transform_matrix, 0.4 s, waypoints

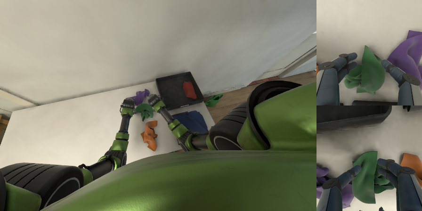R 509 -89 81, -1 -1 -100, -100 4 1, 36, tips 0 -27 145, 12 26 147, -12 26 147. L 526 94 79, 0 0 -100, 100 -3 0, 54, tips 0 36 146, 12 -35 147, -12 -35 147. Base. Camera 94 -16 955, 42 -12 -90, -26 -97 0
right matrix: -0.039 -0.999 -0.008 0.509 -0.999 0.039 -0.008 -0.089 0.008 0.007 -1.000 0.081; gripper: 0.036; thumb: 0.000 -0.027 0.145; index: 0.012 0.026 0.147; middle: -0.012 0.026 0.147
left matrix: 0.029 1.000 -0.003 0.526 1.000 -0.029 0.005 0.094 0.005 -0.003 -1.000 0.079; gripper: 0.054; thumb: 0.000 0.036 0.146; index: 0.012 -0.035 0.147; middle: -0.012 -0.035 0.147
base: 0.000 0.000 0.000

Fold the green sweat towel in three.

right matrix: -0.031 -1.000 0.000 0.517 -1.000 0.031 0.000 -0.091 0.000 0.000 -1.000 0.025; thumb: 0.000 -0.027 0.146; index: 0.012 0.026 0.146; middle: -0.012 0.026 0.146
left matrix: 0.041 0.999 -0.005 0.527 0.999 -0.041 -0.003 0.094 -0.003 -0.005 -1.000 0.022; gripper: 0.055; index: 0.012 -0.036 0.147; middle: -0.012 -0.036 0.147
